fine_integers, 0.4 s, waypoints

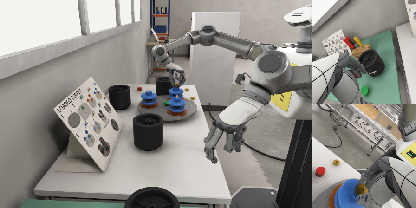R 605 -301 152, 0 0 -100, -100 -5 0, 22, tips 15 31 134, 27 70 136, 6 69 135, -11 47 60. L 502 550 234, 0 0 -100, -84 -54 0, 71, tips 12 -8 134, 26 -94 135, 7 -94 136, -11 -44 71. Base. Camera 651 1054 568, 6 -92 -38, -100 -6 0
60524,-30137,15154,22782,-21569,32,2223,1536,3108,13404,2663,6967,13564,600,6935,13533,-1068,4681,6035,50232,55031,23427,-27582,15026,10,7061,1153,-754,13392,2598,-9434,13514,694,-9435,13563,-1065,-4388,7079,0,0,0

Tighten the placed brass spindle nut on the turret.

60468,-30271,15172,11617,-29191,11,763,1815,6149,12237,2325,5416,13025,610,5587,12927,-1067,4610,6069,50201,54967,23474,-27576,15021,19,7090,1136,-760,13385,2597,-9451,13514,691,-9436,13549,-1067,-4397,7023,-5,-5,-2
